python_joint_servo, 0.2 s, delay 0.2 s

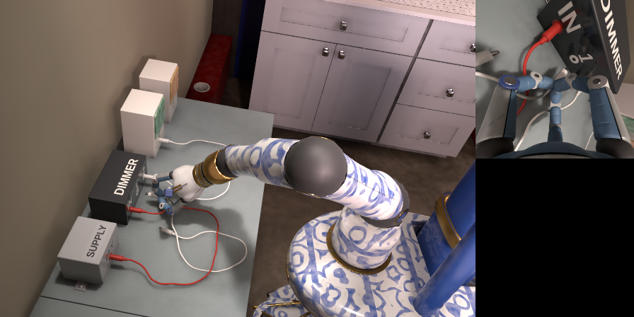R joints -39 46 -63 132 131 41 -51, 559 -114 30, 69 -13 -72, 18 -92 34, 1, tips 0 -10 133, 5 3 130, -8 6 133. Torso joints 463. Base. Camera 450 620 904, -7 -71 -70, -99 0 11
arm.servo_j([-0.686, 0.801, -1.106, 2.300, 2.287, 0.724, -0.884])
arm.gripper.move(0.001)
arm.move_thumb(0.000, -0.010, 0.133)
arm.move_index(0.005, 0.003, 0.130)
arm.move_middle(-0.008, 0.006, 0.133)
torso.move(0.463)
base.move(0.000, 0.000, 0.000)

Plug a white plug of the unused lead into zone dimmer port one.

arm.servo_j([-0.652, 0.810, -1.081, 2.231, 2.247, 0.699, -0.841])
arm.gripper.move(0.000)
arm.move_thumb(0.000, -0.004, 0.128)
arm.move_index(0.001, 0.000, 0.127)
arm.move_middle(0.000, 0.000, 0.126)
